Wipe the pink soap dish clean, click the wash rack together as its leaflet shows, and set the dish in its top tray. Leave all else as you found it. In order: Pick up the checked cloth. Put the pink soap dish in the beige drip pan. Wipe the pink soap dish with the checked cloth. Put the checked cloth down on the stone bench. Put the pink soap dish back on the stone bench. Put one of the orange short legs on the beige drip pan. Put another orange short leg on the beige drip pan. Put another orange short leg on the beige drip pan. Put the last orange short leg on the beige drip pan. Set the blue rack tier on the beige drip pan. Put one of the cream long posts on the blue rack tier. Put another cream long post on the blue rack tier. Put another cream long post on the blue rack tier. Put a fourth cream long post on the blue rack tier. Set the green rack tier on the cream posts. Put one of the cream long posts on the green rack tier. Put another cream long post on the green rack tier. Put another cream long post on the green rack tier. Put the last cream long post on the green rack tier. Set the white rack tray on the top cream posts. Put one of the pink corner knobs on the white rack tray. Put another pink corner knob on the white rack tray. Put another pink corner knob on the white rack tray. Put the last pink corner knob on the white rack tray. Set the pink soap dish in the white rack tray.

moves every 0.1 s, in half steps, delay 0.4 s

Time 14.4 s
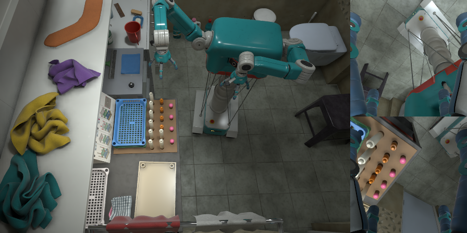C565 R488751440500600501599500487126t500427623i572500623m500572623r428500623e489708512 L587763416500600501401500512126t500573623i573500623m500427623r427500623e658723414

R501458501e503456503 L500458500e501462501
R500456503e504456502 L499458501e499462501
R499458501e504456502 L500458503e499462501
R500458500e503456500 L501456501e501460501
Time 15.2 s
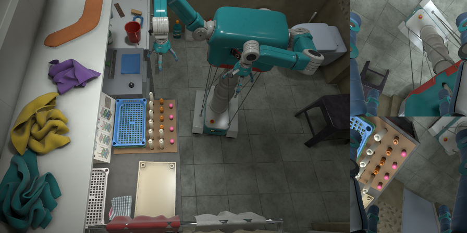C565 R488732440500600501599500487126t500427623i572500623m500572623r428500623e491688512 L587744416500600501401500512126t500573623i573500623m500427623r427500623e658706415

R500470500e501458501 L501468501e500468497
R500480503e501470501 L501480501e502480496
Re504486502
hold
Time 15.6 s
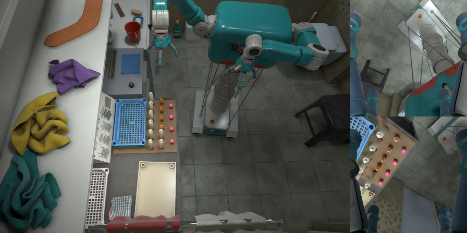C565 R488723440500600501599500487126t500427623i572500623m500572623r428500623e492678512 L587736416500600501401500512126t500573623i573500623m500427623r427500623e658697415

R500496500
hold
hold
B501500501
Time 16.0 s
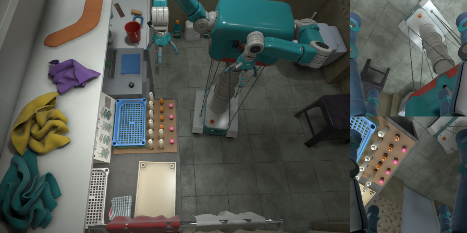C565 R488721440500600501599500487126t500427623i572500623m500572623r428500623e492671512 L587733416500600501401500512126t500573623i573500623m500427623r427500623e658693415

B508500507
B520500518
B532501531
R502500485 B543501542
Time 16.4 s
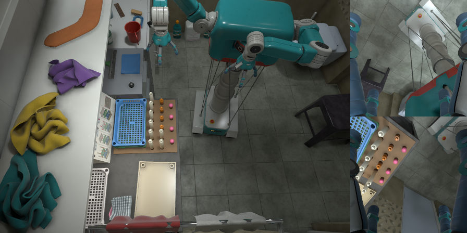C565 R488720440500600501599500487126t500427623i572500623m500572623r428500623e492671512 L587733416500600501401500512126t500573623i573500623m500427623r427500623e658693415

B552501549
B558502555
R500498500 B561504557
L503498498 B561505555
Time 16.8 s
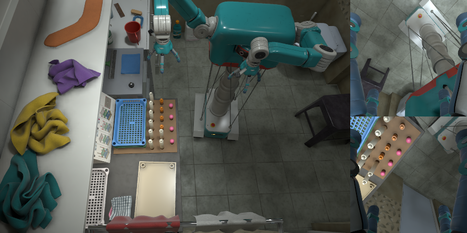C565 R491720422500600500600500493126t500427623i572500623m500572623r428500623e492671499 L591732404500600500400500506126t500573623i573500623m500427623r427500623e661693409

B557506549
B550507536
B542508518
R499496507 B530509503
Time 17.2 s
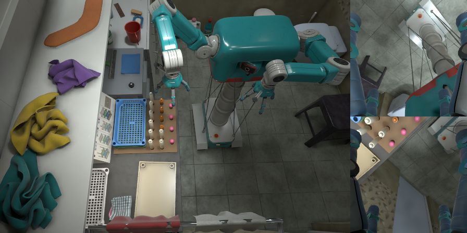C565 R504720377500600501600500510126t500427623i572500623m500572623r428500623e491671455 L605733376500600500401500489126t500573623i573500623m500427623r427500623e672693393

R496496510 B517510491
hold
hold
hold
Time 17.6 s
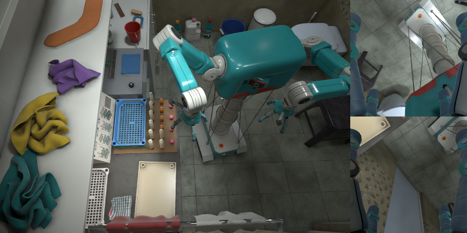C565 R521721340500600501597500525126t500427623i572500623m500572623r428500623e497671412 L621733355499600501403500474126t500573623i573500623m500427623r427500623e686693382

hold
L502500495
hold
hold
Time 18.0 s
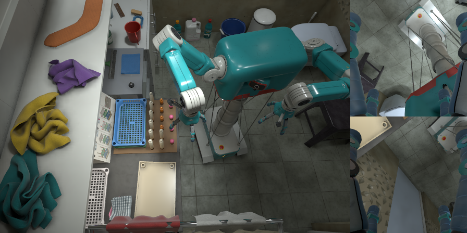C565 R518720342500600500597500523126t500427623i572500623m500572623r428500623e497671411 L619732354500600500403500476126t500573623i573500623m500427623r427500623e686693377

hold
hold
hold
B500500499
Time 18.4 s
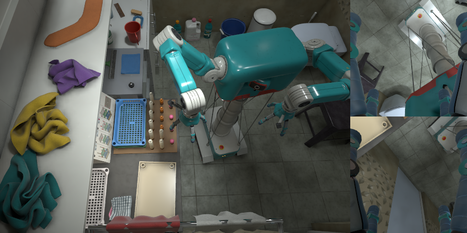C565 R518721342500600501597500522126t500427623i572500623m500572623r428500623e497671411 L619733353500600501403500477126t500573623i573500623m500427623r427500623e686693377

B502500494
B504500487
B506500477
R498498501 B508499471
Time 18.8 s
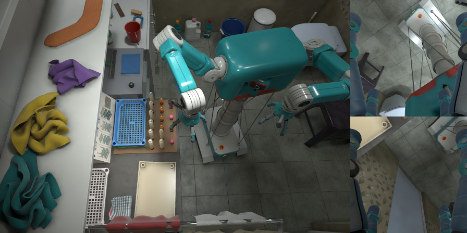C565 R518721341500600501597500522126t500427623i572500623m500572623r428500623e497671411 L619733353499600501403500477126t500573623i573500623m500427623r427500623e686693377

B509499464
R499498503 L498498501 B510497459
B511496453
B513495448
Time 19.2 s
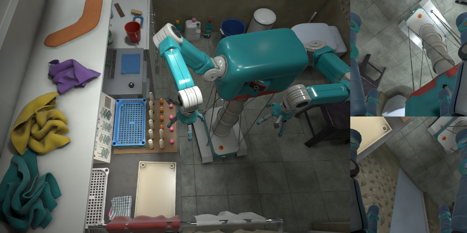C565 R516720343500600501598500520126t500427623i572500623m500572623r428500623e497671413 L617733352499600501402500479126t500573623i573500623m500427623r427500623e685693374

R498498501 B514494445
B516492443
B517490443
L498498501 B517489446
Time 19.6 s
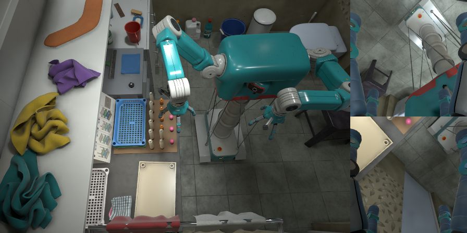C565 R505720354500600501600500506126t500427623i572500623m500572623r428500623e496671424 L606733348500600501400500493126t500573623i573500623m500427623r427500623e678693362

B518487447
B519485444
B520483442
B521481440
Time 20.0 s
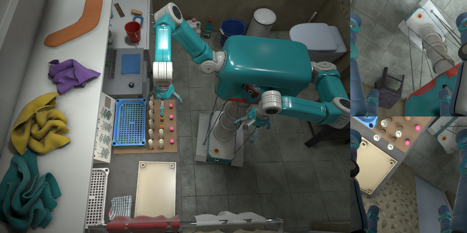C565 R491720373500600501599500484126t500427623i572500623m500572623r428500623e497671442 L589733345500600501401500515126t500573623i573500623m500427623r427500623e662693344

B522479438
L499498502 B523477437
B525475437
B525473436
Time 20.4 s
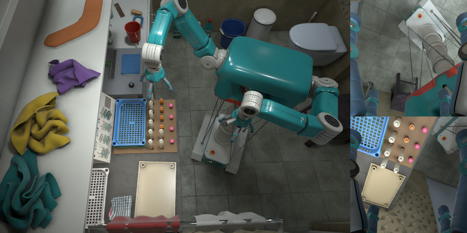C565 R481720394500600501593500462126t500427623i572500623m500572623r428500623e503671460 L570733345500600501407500537126t500573623i573500623m500427623r427500623e642693328

R497498501 B525471436
B524470437
B524467440
B523465443
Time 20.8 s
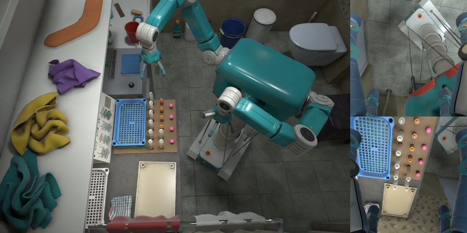C565 R476720418500600500581500441126t500427623i572500623m500572623r428500623e513671477 L551733350500600501419500558126t500573623i573500623m500427623r427500623e615693315

L498498500 B521464446
R500498500 B520462450
B519460456
B517458459
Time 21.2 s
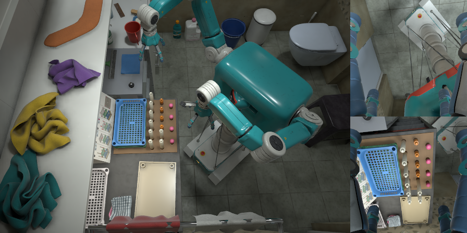C565 R476720442500600500564500423126t500427623i572500623m500572623r428500623e527672491 L532732357500600501435500576126t500573623i573500623m500427623r427500623e586693308

B515457462
B514455467
B512454474
R498498499 B510452480
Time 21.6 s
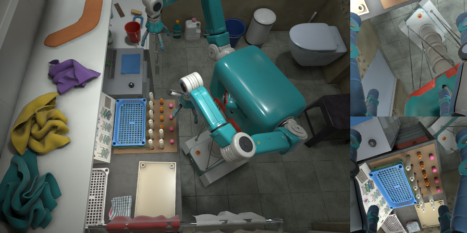C565 R480720459500600500549500413126t500427623i572500623m500572623r428500623e540672499 L519732366500600501450500587126t500573623i573500623m500427623r427500623e560693308

B508451486
B505450493
B503449499
L504496499 B502448505
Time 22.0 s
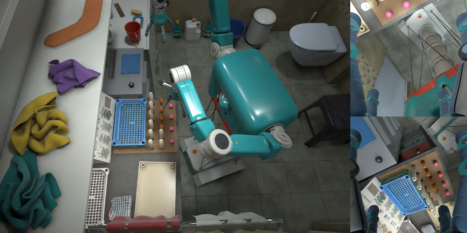C565 R485720475501600500532500405126t500427623i572500623m500572623r428500623e551672502 L507733376501600501466500594126t500573623i573500623m500427623r427500623e540693311

B500447513
R502498499 B497446518
B496447514
L502498499 B495449491
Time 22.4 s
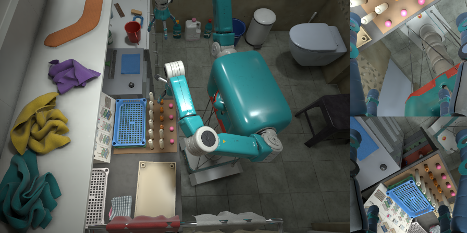C565 R488720481501600500525500403126t500427623i572500623m500572623r428500623e557671503 L503733380501600501474500596126t500573623i573500623m500427623r427500623e529693314

B496449486
R504498505 B497448493
B498447497
B499447501
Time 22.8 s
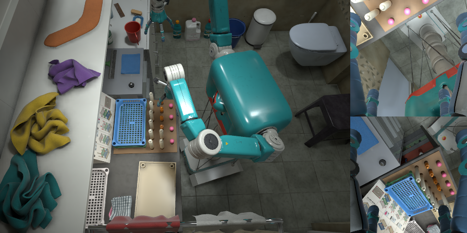C565 R485720477501600501528500404126t500427623i572500623m500572623r428500623e552671502 L503732377501600501471499596126t500573623i573500623m500427623r427500623e531693312

R500498500 B499446504
B499445504
B499445501
B499445501
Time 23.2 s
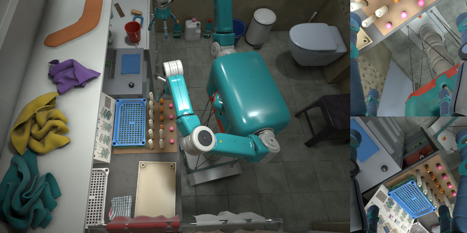C565 R489720482501600500523500403126t500427623i572500623m500572623r428500623e558671504 L501733382501600501476500597126t500573623i573500623m500427623r427500623e526693315

B500444504
B500443501
B500443503
B500442504
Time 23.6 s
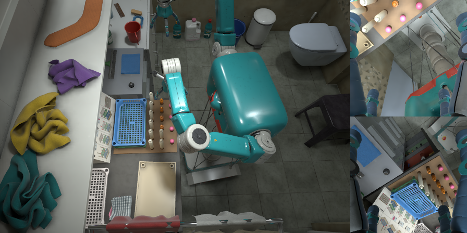C565 R491720485501600500519500402126t500427623i572500623m500572623r428500623e561671504 L500733384501600501480500598126t500573623i573500623m500427623r427500623e521693316

B500441503
B500441503
B500440503
B500439503
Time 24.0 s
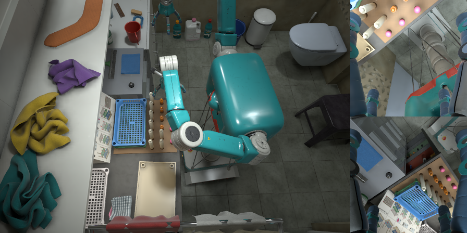C565 R494721489501600500514500401126t500427623i572500623m500572623r428500623e565671504 L497733388501600500485500599126t500573623i573500623m500427623r427500623e516693319

B500439503
B500438504
B501437504
B501437505
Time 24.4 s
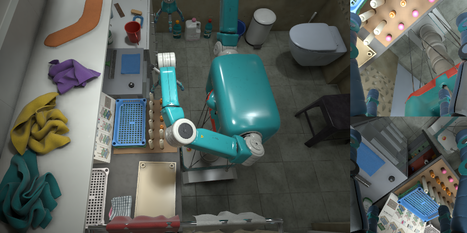C565 R497720493501600500508500400126t500427623i572500623m500572623r428500623e568671504 L495733392501600500491500600126t500573623i573500623m500427623r427500623e510693322

B501436505
B501436503
B501435499
B502435499
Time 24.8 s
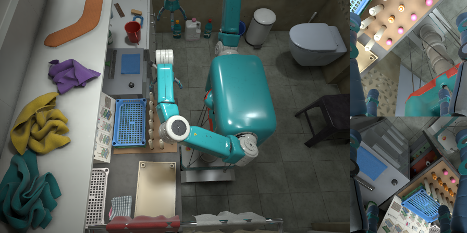C565 R500720496501600500504500400126t500427623i572500623m500572623r428500623e572671504 L493733395501600500495500600126t500573623i573500623m500427623r427500623e504693325

B502435495
B503434502
B503433504
B503433501
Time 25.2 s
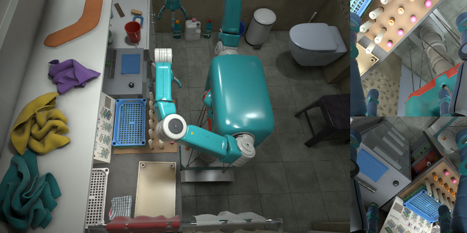C565 R502720498501600500501500400126t500427623i572500623m500572623r428500623e574671504 L492733397501600500498500600126t500573623i573500623m500427623r427500623e501693326

B503433499
B504433497
B504433495
R501498502
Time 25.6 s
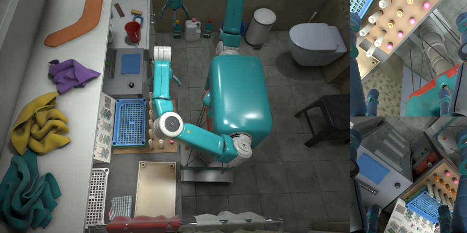C565 R504721500501600500498500400126t500427623i572500623m500572623r428500623e576671503 L491733399501600500501500600126t500573623i573500623m500427623r427500623e498693329

B503432510
hold
hold
R506498505
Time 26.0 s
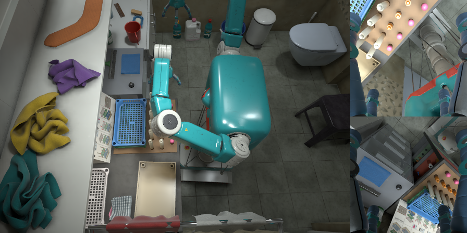C565 R506720502501600500496500400126t500427623i572500623m500572623r428500623e579671503 L491733401501600500503500600126t500573623i573500623m500427623r427500623e496693331

L504498505
hold
B499498507
L500498500 B498496517
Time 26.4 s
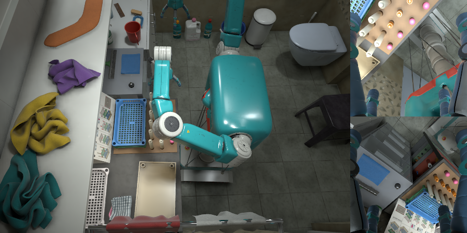C565 R507720502501600500496500400126t500427623i572500623m500572623r428500623e577671503 L492732401501600501503499600126t500573623i573500623m500427623r427500623e498693329

B500495520
hold
hold
hold
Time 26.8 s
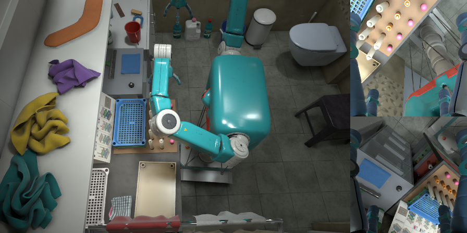C565 R510721503501600500493500400126t500427623i572500623m500572623r428500623e582671503 L492733403501600501506499600126t500573623i573500623m500427623r427500623e496693332

hold
hold
hold
hold
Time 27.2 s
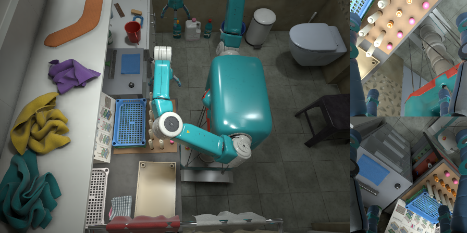C565 R505721500501600500497500400126t500427623i572500623m500572623r428500623e578671503 L491733400501600500501500600126t500573623i573500623m500427623r427500623e498693329

R498498501
hold
B500500500
R502498499
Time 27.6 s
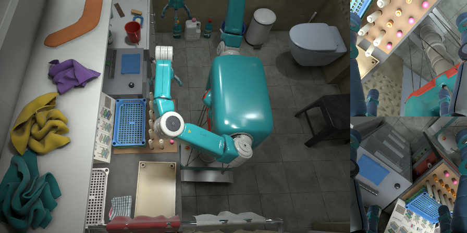C565 R506720500501600500498500400126t500427623i572500623m500572623r428500623e578671503 L492733400501600500501500600126t500573623i573500623m500427623r427500623e498693329

hold
hold
hold
E503502
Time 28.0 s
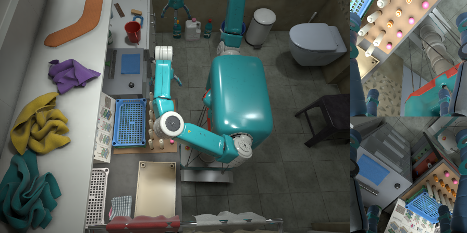C565 R506720500501600500498500400126t500427623i572500623m500572623r428500623e578671503 L492733400501600500501500600126t500573623i573500623m500427623r427500623e498693329

E520509
E548522
E581538
E611553
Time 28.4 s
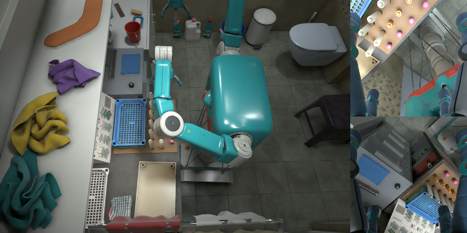C565 R505720500501600500498500400126t500427623i572500623m500572623r428500623e578671503 L492733400501600500501500600126t500573623i573500623m500427623r427500623e498693329

E633564
E646570
E647570
E638565
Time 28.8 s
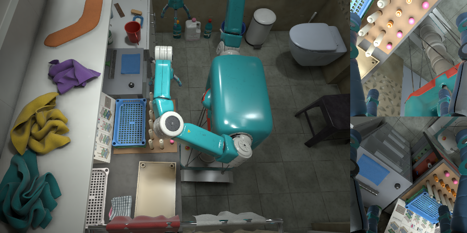C565 R505720500501600500498500400126t500427623i572500623m500572623r428500623e578671503 L492733400501600500501500600126t500573623i573500623m500427623r427500623e498693329

E617555
E586541
E551525
hold
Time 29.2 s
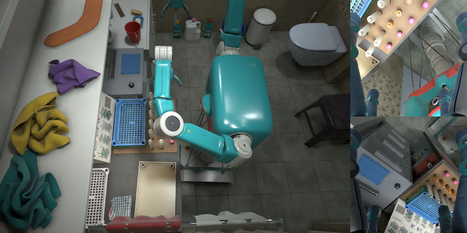C565 R505720500501600500498500400126t500427623i572500623m500572623r428500623e578671503 L492733400501600500501500600126t500573623i573500623m500427623r427500623e498693329

hold
hold
hold
hold
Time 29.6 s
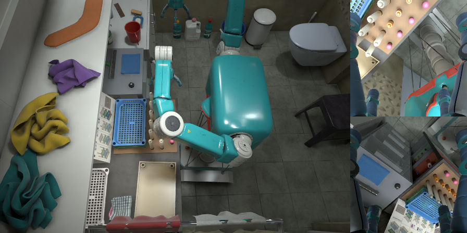C565 R505720500501600500498500400126t500427623i572500623m500572623r428500623e578671503 L492733400501600500501500600126t500573623i573500623m500427623r427500623e498693329

hold
hold
R501500503
R502506508499498502500
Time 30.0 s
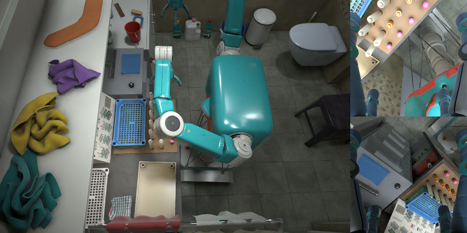C565 R505720500501600500498500400126t500427623i572500623m500572623r428500623e578671503 L492733400501600500501500600126t500573623i573500623m500427623r427500623e498693329

R501516517498494503500
R499526523498492503500e503530533
R494538527497490505500e501544543
R489550529496486507500e498552548
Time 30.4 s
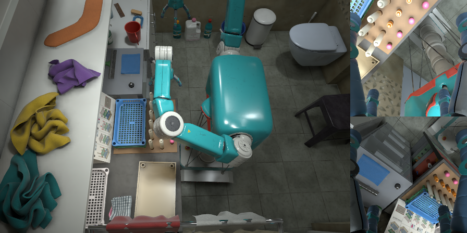C565 R505721501501600500498500400126t500427623i572500623m500572623r428500623e578671503 L492733400501600500501500600126t500573623i573500623m500427623r427500623e498693329

R483560523496480507500e494560551
R477568514497476508500e485568552
R469578504496472510500e477578551
R459582490498466511500e466582545
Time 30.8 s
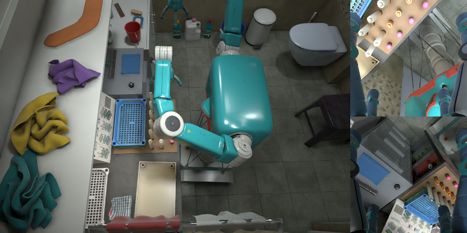C565 R504728506497600497505498400126t500427623i572500623m500572623r428500623e578678510 L492733400501600500501500600126t500573623i573500623m500427623r427500623e498693329

R450584470500462512500e452586538
R443580452499458513500e443586530
R438574434500454514500e435580520
R437566417504450517500e424574508
